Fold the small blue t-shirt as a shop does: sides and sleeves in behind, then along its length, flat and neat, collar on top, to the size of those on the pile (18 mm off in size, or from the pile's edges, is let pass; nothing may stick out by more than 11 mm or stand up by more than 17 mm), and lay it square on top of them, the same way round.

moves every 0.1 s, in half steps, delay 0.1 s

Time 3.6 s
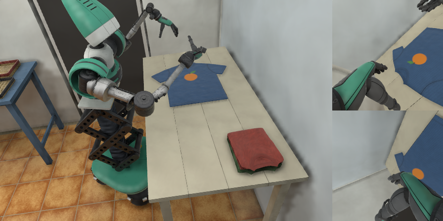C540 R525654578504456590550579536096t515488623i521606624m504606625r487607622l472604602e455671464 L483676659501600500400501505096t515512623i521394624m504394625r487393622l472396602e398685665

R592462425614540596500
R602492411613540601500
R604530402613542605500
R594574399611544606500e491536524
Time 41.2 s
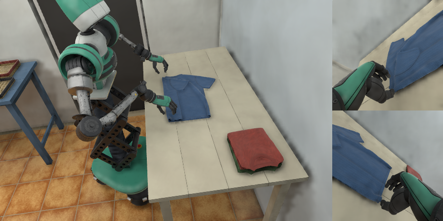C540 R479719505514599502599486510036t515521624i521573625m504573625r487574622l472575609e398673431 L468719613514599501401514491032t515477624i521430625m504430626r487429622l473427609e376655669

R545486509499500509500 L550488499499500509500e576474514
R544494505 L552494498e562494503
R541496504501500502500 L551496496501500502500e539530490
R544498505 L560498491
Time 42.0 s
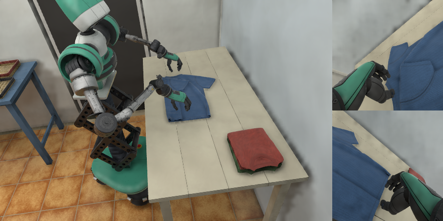C540 R500717508506600501599494510036t515521624i521573625m504573625r487574622l472575609e415678442 L496717610506600501401506490032t515477624i521430625m504430626r487429622l473427609e402671662

R560500504500500500500 L595498474500500500500
R558500505 L595496474
R558498505500500500500e540496527 L593496477500500500500
R556498505501500502500e539492525 L590496480
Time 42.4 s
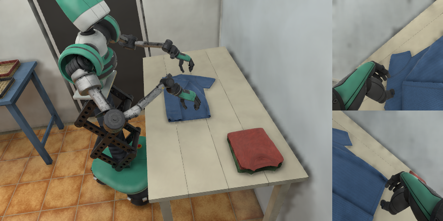C540 R511717509506600501599494510036t515521624i521573625m504573625r487574622l472575609e421679447 L513717605505600501401505491032t515477624i521430625m504430626r487429622l473427609e414679652

R554498504 L584498482500500500500
R549498503 L577498484
R543498503500502500500 L569498487
R537500503 L560500490499498498500
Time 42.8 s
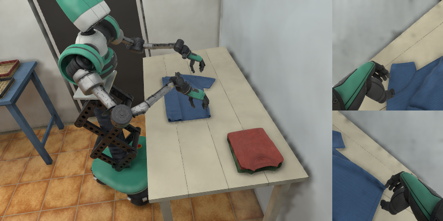C540 R523717510504600501599496510036t515521624i521573625m504573625r487574622l472575609e430677454 L532717600504600501400504491032t515477624i521430625m504430626r487429622l473427609e431680638

R532502502498500501500 L550502493
R530506501 L542506495500500500500
R528510502500500500500 L538510494
R524516503 L534516495
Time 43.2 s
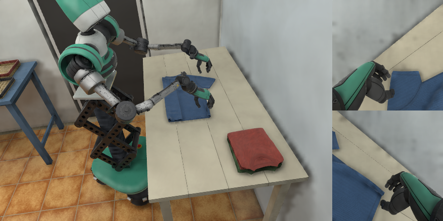C540 R529718510503600500599497510036t515521624i521573625m504573625r487574622l472575609e433676457 L540718599503600500400503491032t515477624i521430625m504430626r487429622l473427609e436679633

R522520504 L532518494
R519522500 L526522496
R515520501500500500500 L522520497
R513518500 L516520497
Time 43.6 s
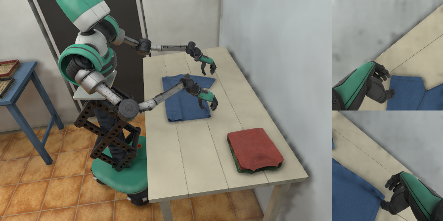C540 R533722510503600501599497510036t515521624i521573625m504573625r487574622l472575609e435676461 L547722598503600500400503491032t515477624i521430625m504430626r487429622l473427609e441678627

R509516501 L512514498
R506512500 L508512499500500500500
R504506501 L504508501
R502502499
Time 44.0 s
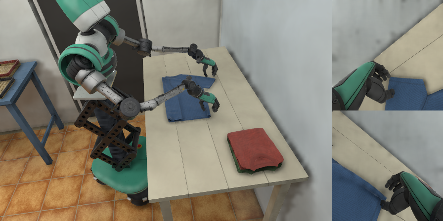C540 R535725511503600501599497510036t515521624i521573625m504573625r487574622l472575609e437677464 L549725598503600500400503491032t515477624i521430625m504430626r487429622l473427609e443677624

hold
hold
R500500500 L500500500
R500504500 L502504499
R501508502 L502508499
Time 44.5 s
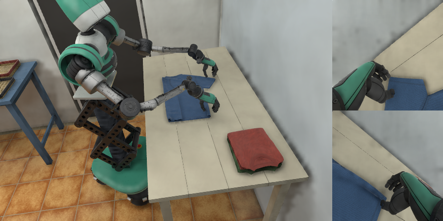C540 R536726511503600501599497510036t515521624i521573625m504573625r487574622l472575609e436677464 L549726598503600500400503491032t515477624i521430625m504430626r487429622l473427609e443677624

R501514504501500502500 L500514500
R501516504 L500518500
R503518503 L500518500
R503518501498500501500 L503516501
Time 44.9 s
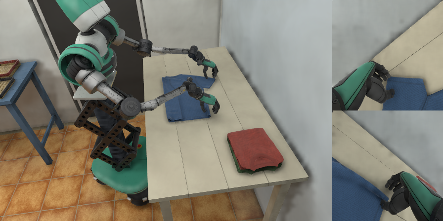C540 R536728511502600501599498510036t515521624i521573625m504573625r487574622l472575609e437677465 L550729598503600500400503491032t515477624i521430625m504430626r487429622l473427609e443678623

R501518502499500503500 L500516500
R500516500 L500516500
R500514500 L500516500
R500514500 L500512500
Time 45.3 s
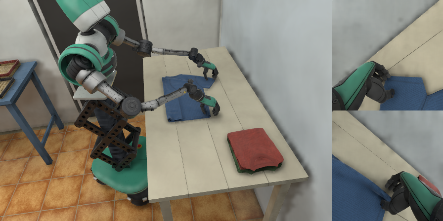C540 R536733511501600501600499510036t515521624i521573625m504573625r487574622l472575609e437678467 L550733598503600500400503491032t515477624i521430625m504430626r487429622l473427609e443678621

R498512501 L500510500
R498508501 L500506500
R500504500
hold
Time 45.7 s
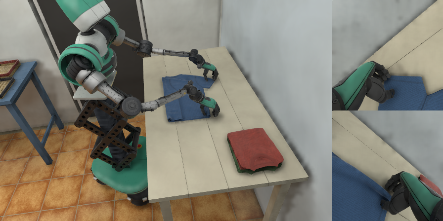C540 R536734512501600501600499510036t515522624i521573625m504573625r487574622l472575609e437678468 L550734598503600500400503491032t515477624i521430625m504430625r487429622l473427609e443678621

hold
R500502500 L500504500
Rt501499501
L498504501t501500500
hold
R500504500
L500504500
Rt501503500i500498500m500498500r500496500l500497500 Lt501498500i500502500m500503500r500504500l500503500
R497504499t500505500i500496500m500496500r500494500l500495500 Lt500496500i500504500m500505500r500506500l500505500
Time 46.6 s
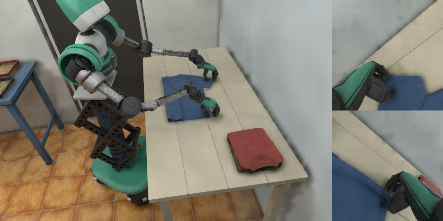C540 R536734512501600501600499510036t515521625i521573625m504573625r487574622l472575609e437678468 L550734598503600500400503491032t515477624i521429625m504430625r487429622l473427609e443678621

Rt500505500m500496500r500494500 Li500504500m500505500r500506500l500505500
R497504499t500505500i500496500m500496500r500494500l500495500 Lt500496500i500504500m500505500r500506500l500505500
R497504499t500505499i500496500m500496500r500494500l500495500 Lt500496500i500504500m500505500r500506500l500505500
R497504499t500506499i500496500m500496500r500494500l501495500 Lt500496500i500505500m500506500r500506500l500505500
